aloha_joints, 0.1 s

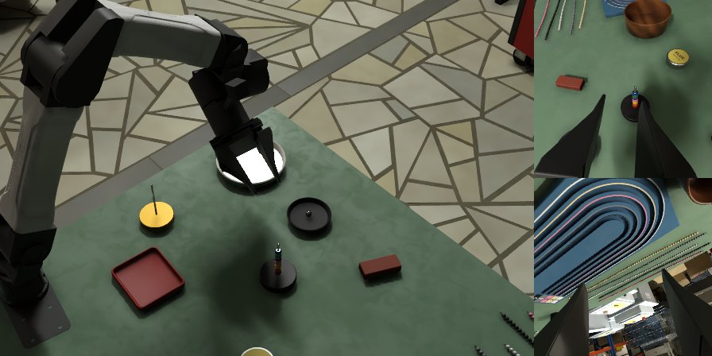R joints -8 -28 129 44 83 11, 316 -307 130, 59 3 -81, 22 95 20, 75. L joints -8 27 95 72 30 58, 405 181 145, 0 -87 -49, -96 14 -24, 35. Camera 27 -423 898, 37 58 -72, 85 -53 0
[-0.140, 0.463, 1.657, 1.262, 0.532, 1.010, 0.46, -0.137, -0.487, 2.244, 0.760, 1.456, 0.196, 1.00]

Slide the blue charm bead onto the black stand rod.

[-0.141, 0.457, 1.657, 1.257, 0.532, 1.010, 0.46, -0.137, -0.487, 2.244, 0.760, 1.456, 0.196, 1.00]
